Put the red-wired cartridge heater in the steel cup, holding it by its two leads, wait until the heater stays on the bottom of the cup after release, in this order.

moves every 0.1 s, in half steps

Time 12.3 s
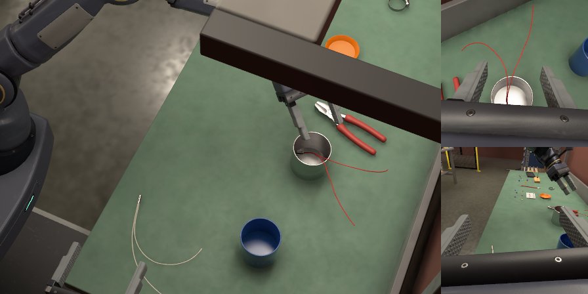C562 R458785352535507593593484466110e380727306 L553810424535567434412500453070e460742464

L474456533522500513500
L481470522515500507500
L489486512509500504500
hold
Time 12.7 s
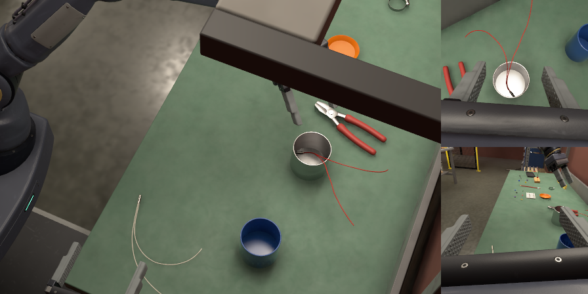C562 R458785352535507593593484466110e380727306 L550805429532574441412500453070e456737461

hold
hold
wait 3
L498498498
hold
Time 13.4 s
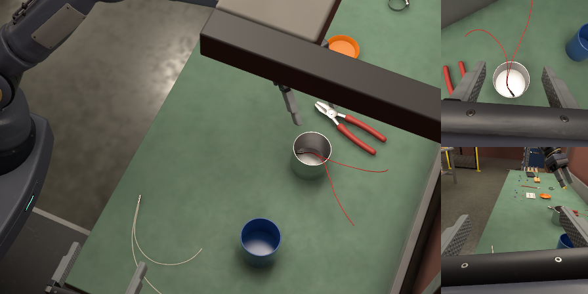C562 R458785352535507593593484466110e380727306 L550805428532574441412500453070e457737461

hold
hold
hold
hold
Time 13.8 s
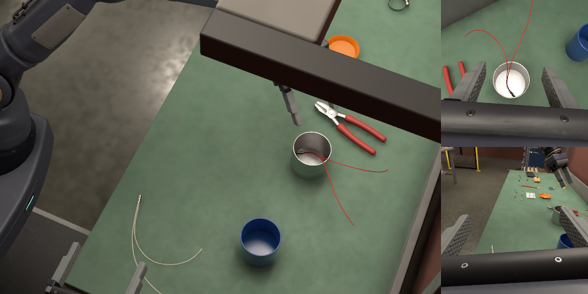C562 R458785352535507593593484466110e380727306 L550805428532574441412500453070e457737461

hold
hold
hold
hold
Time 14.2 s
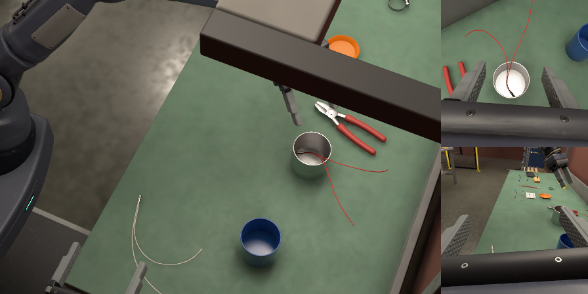C562 R458785352535507593593484466110e380727306 L550805428532574441412500453070e457737461

hold
hold
hold
hold
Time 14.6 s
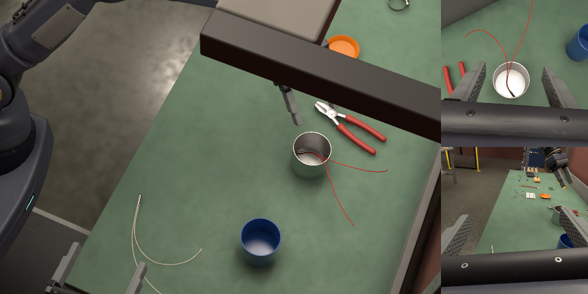C562 R458785352535507593593484466110e380727306 L550805428532574441412500453070e457737461

hold
hold
hold
hold
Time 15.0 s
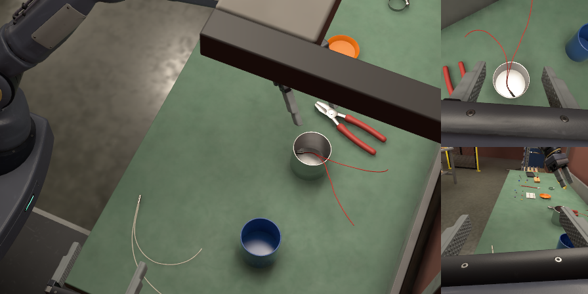C562 R458785352535507593593484466110e380727306 L550805428532574441412500453070e457737461

hold
hold
hold
hold
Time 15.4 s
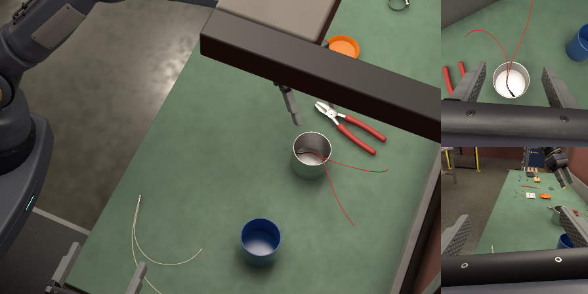C562 R458785352535507593593484466110e380727306 L550805428532574441412500453070e457737461

hold
hold
hold
hold
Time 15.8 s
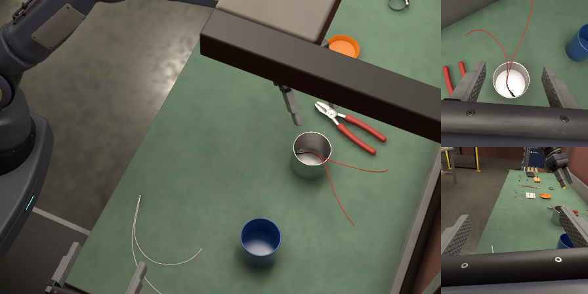C562 R458785352535507593593484466110e380727306 L550805428532574441412500453070e457737461

hold
hold
hold
hold
